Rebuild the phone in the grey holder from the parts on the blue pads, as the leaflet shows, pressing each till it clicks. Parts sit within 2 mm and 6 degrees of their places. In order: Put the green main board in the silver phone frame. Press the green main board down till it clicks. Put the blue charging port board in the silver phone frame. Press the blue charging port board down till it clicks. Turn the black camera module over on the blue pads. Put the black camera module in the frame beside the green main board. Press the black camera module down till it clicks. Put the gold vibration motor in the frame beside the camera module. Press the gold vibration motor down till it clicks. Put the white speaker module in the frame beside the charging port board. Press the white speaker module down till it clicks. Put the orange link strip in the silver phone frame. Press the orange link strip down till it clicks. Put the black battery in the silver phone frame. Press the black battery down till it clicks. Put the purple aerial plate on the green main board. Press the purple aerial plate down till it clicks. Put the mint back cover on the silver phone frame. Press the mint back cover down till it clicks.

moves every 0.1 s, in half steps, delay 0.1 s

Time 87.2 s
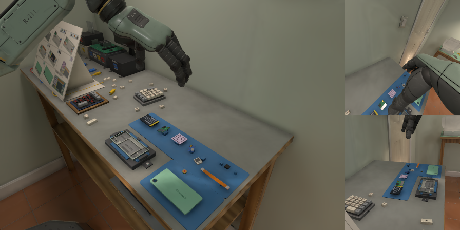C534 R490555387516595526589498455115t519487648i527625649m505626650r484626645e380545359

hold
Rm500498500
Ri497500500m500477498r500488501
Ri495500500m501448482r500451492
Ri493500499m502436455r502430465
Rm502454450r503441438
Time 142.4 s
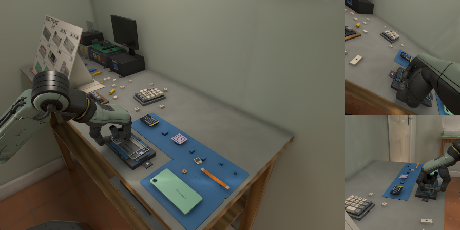C534 R452611382495600507576499565006t522538628i524574630m508553585r487549575e362600355

R498488499t500499500i500502500m500500502r500500502
R491488495t500497500i500503500r500500501
R484492489498500499500
R484496489
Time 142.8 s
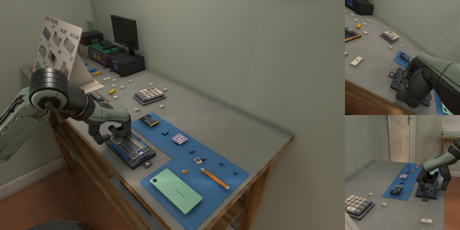C534 R450609382495600507576499564008t522537628i524576630m508552589r487548579e361600355

R488498492498500499500
R493498494
hold
hold
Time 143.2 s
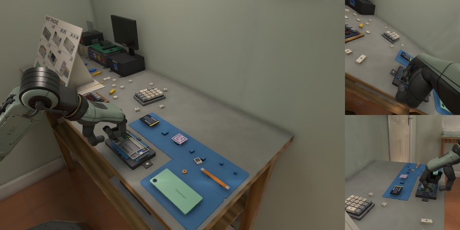C534 R448608380496600506576499564010t522535628i524577630m508552589r487548579e359600356

hold
hold
R500504500
R500508500
R500512500
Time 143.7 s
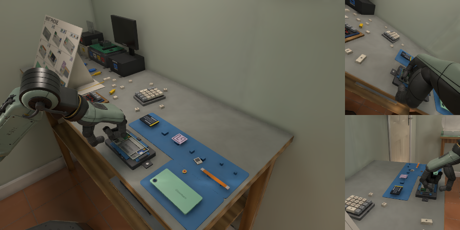C534 R448609380496600506576499564010t522535628i524577630m508552589r487548579e359600356

R500512500
R500514500
R500520500
R498526499
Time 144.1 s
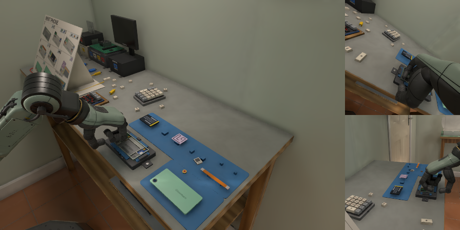C534 R448611380496600506576499565010t522535628i524576628m508552589r487548579e357600356

R498532499498500501500
R496536499i498502504
R495538496i498503507
R493536496i498504509
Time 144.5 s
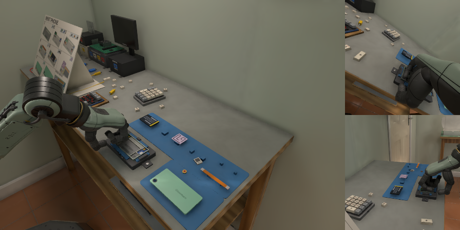C534 R449613380498600507576497565009t522535628i525574624m508552589r487548579e356599356

R493536496
Ri497505511
Ri497506512
R493532496i497508513
R493510496
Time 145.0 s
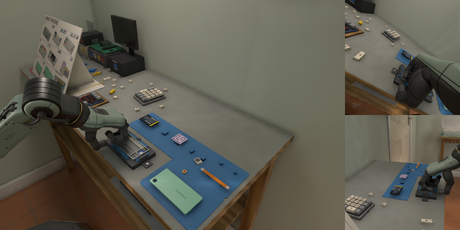C534 R449612380499600507576496565008t522535628i525574625m508552589r487548579e356599356

R495486494496502507500t500501500i498506508
R509472490496512499500t500504500i500500502
R525462485495522490500t500503499i501495497
R545460474495534482500t501506498i502489494m500500498r500500498
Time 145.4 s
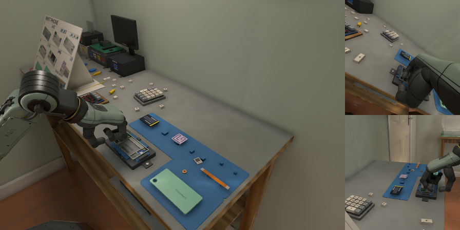C534 R450607379500600506580497560008t522537629i523577633m508552589r487548579e358600356

R567466463497544476500t500499500i500498499m500500501r500500501
R581476457499548481500i500501500m500500501r500500501
R591484454503548490500t500502499i500498499m500500499r500500499
R593492452505548497500t500499501i500501501m500501500r500501500
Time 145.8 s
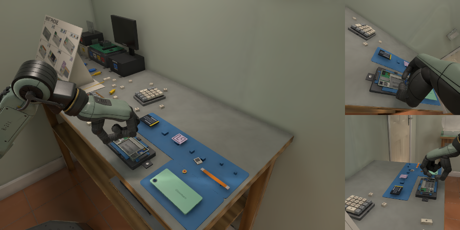C534 R466601370514599502594486531005t522538628i524572630m508552589r487548580e364600355

R593496452507548498500t500501500i500500501r500500501
R591502452506546493500t500500501i500503501m500500501r500500501
R589508453506546485500i500501500
R578516456508546473500
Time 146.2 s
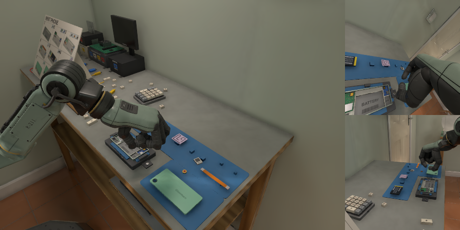C534 R486601360517598502598483496004t522539628i524572630m508553589r487548580e377600355

R565522463506544466500
R542524477505532470500
R522522490504520480500
R510516493503512488500
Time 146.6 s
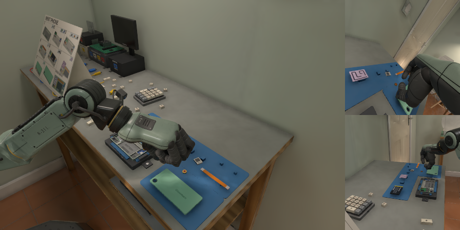C534 R499605353536593500589465469003t522540629i524573630m508552589r487548580e372600355

R505510497502506494500
R502506499
hold
hold
